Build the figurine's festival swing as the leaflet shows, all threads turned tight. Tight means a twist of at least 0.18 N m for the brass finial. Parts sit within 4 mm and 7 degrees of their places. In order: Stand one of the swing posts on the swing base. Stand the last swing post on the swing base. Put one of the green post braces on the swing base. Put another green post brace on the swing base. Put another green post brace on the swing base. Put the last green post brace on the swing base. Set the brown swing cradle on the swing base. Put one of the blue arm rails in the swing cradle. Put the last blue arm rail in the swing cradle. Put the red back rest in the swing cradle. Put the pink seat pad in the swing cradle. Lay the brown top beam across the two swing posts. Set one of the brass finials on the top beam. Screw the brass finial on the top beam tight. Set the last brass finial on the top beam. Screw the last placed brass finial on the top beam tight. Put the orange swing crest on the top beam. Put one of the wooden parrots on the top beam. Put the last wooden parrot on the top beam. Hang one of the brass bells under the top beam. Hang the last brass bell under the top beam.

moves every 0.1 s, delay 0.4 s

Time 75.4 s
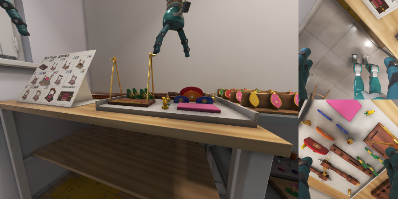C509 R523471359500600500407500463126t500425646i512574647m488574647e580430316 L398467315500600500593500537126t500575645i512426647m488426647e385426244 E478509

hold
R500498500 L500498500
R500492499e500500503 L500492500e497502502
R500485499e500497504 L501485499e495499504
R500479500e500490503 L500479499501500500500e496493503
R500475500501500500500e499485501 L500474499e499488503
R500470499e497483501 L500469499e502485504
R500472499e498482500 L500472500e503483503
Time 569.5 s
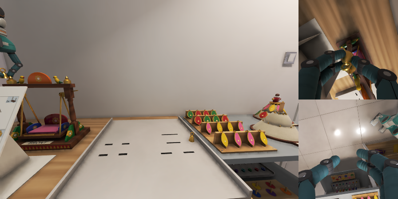C511 R615492198500600500400500509029t500476645i512523646m488523647e566415144 L343498358498600501543500590008t500513645i512488647m488488646e373454291 E546511

L501511500
L500504500
hold
hold
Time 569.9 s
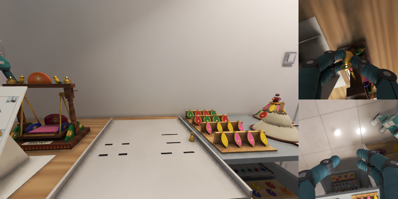C511 R615492198500600500400500509029t500476645i512523646m488523647e566415144 L339515356497600500531501595008t500513645i512488647m488488646e371460288 E546511

hold
L502499500
L504499501
L505499501
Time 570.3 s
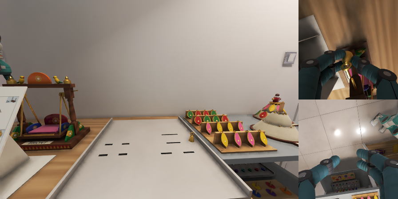C511 R615492198500600500400500509029t500476645i512523646m488523647e566415144 L339518356497600500529501596008t500513645i512488647m488488646e370460287 E546511

L506499500499499499500
L505500500
L505500501
L505499501
L505499501
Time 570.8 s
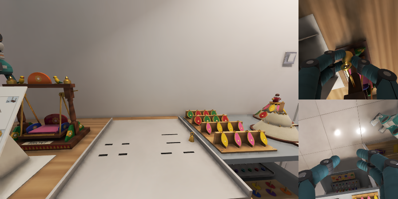C511 R615492198500600500400500509029t500476645i512523646m488523647e566415144 L340518356497600500530501596008t500513645i512488647m488488646e370460287 E546511

L505500500499500500500
L506500500
L506500501
L505501501
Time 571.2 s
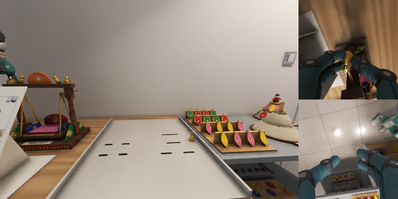C511 R615492198500600500400500509029t500476645i512523646m488523647e566415144 L342518357498600499529501596008t500513645i512488647m488488646e370460287 E546511

L505501500
L505501500
L503502500e499504499
L501503500
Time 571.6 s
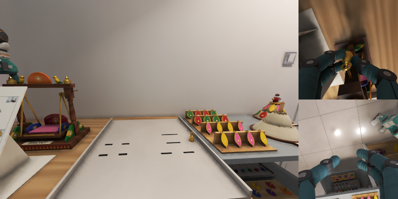C511 R615492198500600500400500509029t500476645i512523646m488523647e566415144 L345518357498600498529502596008t500513645i512488647m488488646e370459287 E546511

L501503500
L500500500
hold
hold
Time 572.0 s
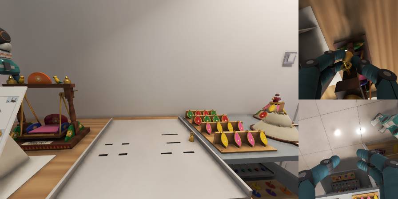C511 R615492198500600500400500509029t500476645i512523646m488523647e566415144 L346518357498600498529502596008t500513645i512488647m488488646e370460286 E546511

hold
hold
hold
hold
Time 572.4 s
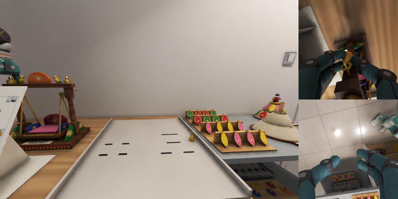C511 R615492198500600500400500509029t500476645i512523646m488523647e566415144 L347518357498600498529502596008t500513645i512488647m488488646e370460286 E546511

Lt500495498i500504499m500503499
Lt500499500i500501500m500501500
Lt500501500i500499500m500499500
Lt500503500i500497500m500497500
Lt500504500i500496500m500496500
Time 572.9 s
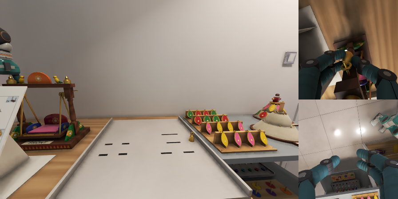C511 R615492198500600500400500509029t500476645i512523646m488523647e566415144 L347518357498600498529502596008t500513645i512488647m488488646e370460286 E546511

Lt500507500i500494500m500493500
Lt500508500i500492500m500492500
Lm500493500
hold
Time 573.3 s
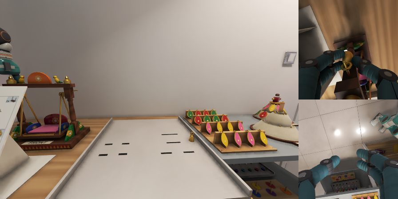C511 R615492198500600500400500509029t500476645i512523646m488523647e566415144 L347518357498600498529502596012t500515646i512485647m488486646e370460286 E546511

hold
hold
hold
L496500499
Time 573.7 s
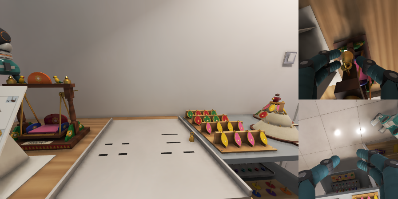C511 R615492198500600500400500509029t500476645i512523646m488523647e566415144 L347519357498600498529502596028t500523646i512478647m488478646e370460286 E546511

L488500499
L482500499
L480500499
L483500499
hold
L498500500
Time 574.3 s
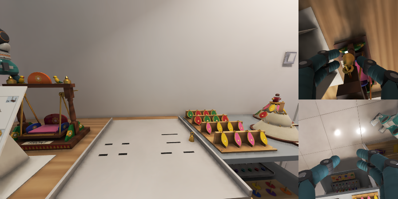C511 R615492198500600500400500509029t500476645i512523646m488523647e566415144 L344519357498600498529502596030t500524646i512477647m488477647e370460287 E546511

hold
hold
L500490500500502500500
L500478500500505500500
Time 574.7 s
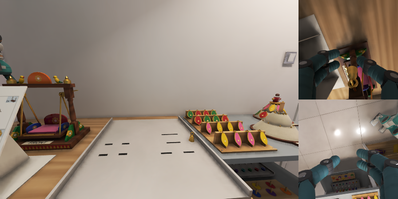C511 R615492198500600500400500509029t500476645i512523646m488523647e566415144 L338519356498600498529502596030t500524646i512477647m488477647e371461290 E546511

L500463500500508499500
L500453500500511499500
L502447500500512500500
L505446500500513500500
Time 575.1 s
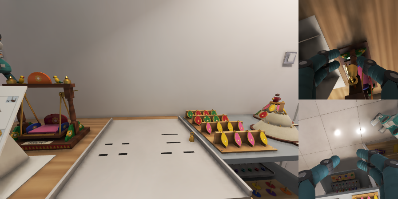C511 R615492198500600500400500509029t500476645i512523646m488523647e566415144 L338516356498600498531502595030t500524646i512477647m488477647e372460290 E546511

L518451497499516500500
L532460494499517500500
L544475490500516500500e493484472
L552489488500515499500e491488468
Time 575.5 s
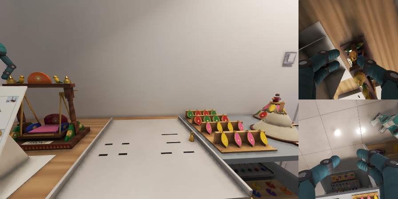C511 R615492198500600500400500509029t500476645i512523646m488523647e566415144 L338495356499600499545502589030t500524646i512477647m488477647e375453293 E546511

L556498488499514499500
L556500489500513499500
L556501489500513498500
L557501488500513498500
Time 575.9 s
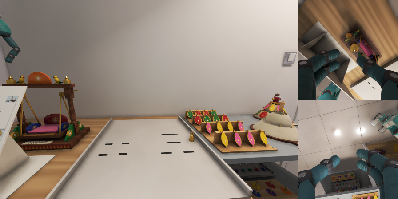C511 R615491198500600500400500509029t500476645i512523646m488523647e566415144 L353481353498600499565502576030t500524646i512477647m488477647e375446288 E546511

L557501488499513499500e498503498
L556501488499512499500e499504503
L557501489499513498500e501502507
L556501489500513498500e503501510
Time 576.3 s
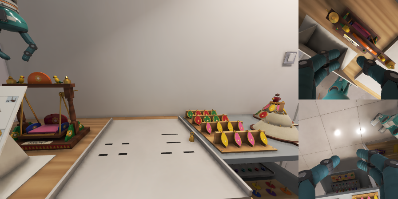C511 R615492198500600500400500509029t500476645i512523646m488523647e566415144 L377481348498600499579502561030t500524646i512477647m488477647e372444278 E546511

L556500489500513499500e504501515
L556500489499513499500e507501520
L555500489499513499500e509500524
L555502489499513499500e512501528
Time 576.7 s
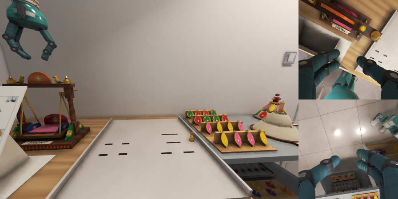C511 R615492198500600500400500509029t500476645i512523646m488523647e566415144 L401481343499600499589502545030t500524646i512477647m488477647e372445278 E546511

L555505491500513499500e515502531
L555510494500513499500
L554516498500513499500
L551522501500513499500
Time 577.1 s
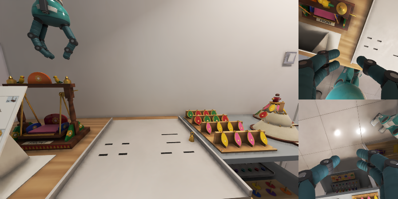C511 R615492198500600500400500509029t500476645i512523646m488523647e566415144 L424481339499600499596502527030t500524646i512477647m488477647e375445286 E546511

L549527504500514499500
L548530505500513499500
L547531506500513499500
L546531507500513500500
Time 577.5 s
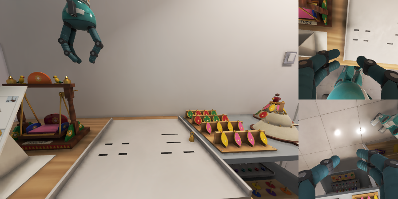C511 R615491198500600500400500509029t500476645i512523646m488523647e566415144 L448486336499600499600501508030t500524646i512477647m488477647e383446301 E546511

L546531507500513500500
L547531506500513499500
L547531506500513499500e539516524
L547531506501513499500e542517521
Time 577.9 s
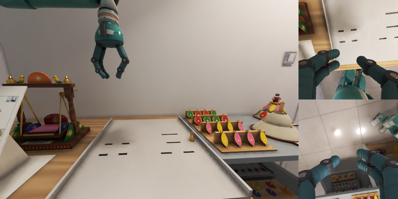C511 R615491198500600500400500509029t500476645i512523646m488523647e566415144 L468499339499600499599501488030t500524646i512477647m488477647e396450317 E546511

L547530506501513499500
L546531506500513500500
L546532507500513500500
L547531507501513499500
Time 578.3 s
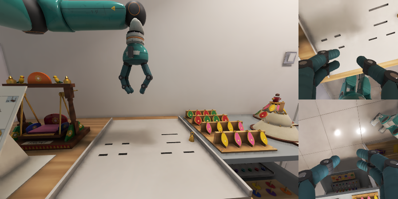C511 R615492198500600500400500509029t500476645i512523646m488523647e566415144 L489512341499600499595500469030t500524646i512477647m488477647e413458329 E546511

L547531506501513499500
L547530506501513499500
L547530506501513499500
L546530506501512499500
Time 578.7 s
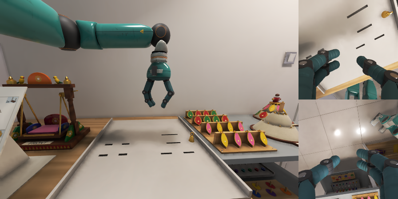C511 R615492198500600500400500509029t500476645i512523646m488523647e566415144 L509526344499600499587500451030t500524646i512477647m488477647e432468336 E546511

L544529506500512499500
L540526506500511499500
L531520504501509499500
L520513503501506499500
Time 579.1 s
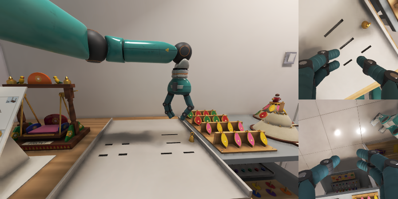C511 R615492198500600500400500509029t500476645i512523646m488523647e566415144 L529539346499600499576500435030t500524646i512477647m488477647e452477337 E546511

L510506502
hold
L500500500
hold
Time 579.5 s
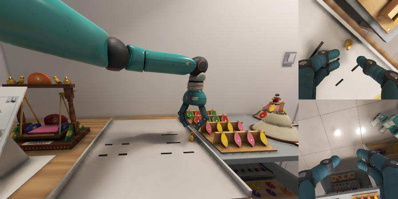C511 R615492198500600500400500509029t500476645i512523646m488523647e565415144 L544549348500600499566500424030t500524646i512477647m488477647e470484332 E546511

L499500500500502500500t500499500i500501500
L499500500500511500500t500496499i500504499m500503499
L499500500500523500500t500499500i500501500m500501500
L499500500500534500500m500501500
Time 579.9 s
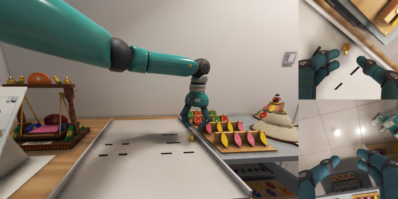C511 R615492198500600500400500509029t500476645i512523646m488523647e566415144 L546550349500600500565499424030t500524646i512477647m488477647e473485331 E546511

L499500500500539500500
L500500500500534500500
L500500501500526500500
L500500500500514500500
